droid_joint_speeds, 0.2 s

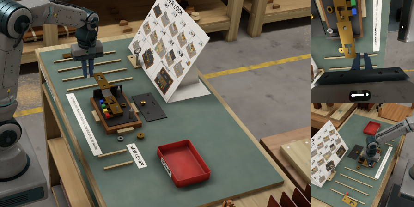R joints -12 8 17 112 -3 61 -58, 426 186 998, 0 -1 -100, -100 4 0, 11. Torso joints 437. Base. Camera -87 -1337 2104, 37 70 -61, 90 -43 6

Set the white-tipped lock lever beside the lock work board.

[-0.37, 0.27, 0.19, -0.31, -0.13, 0.07, 0.61, 1.00, 0.000, 0.000, 0.000, 0.00]
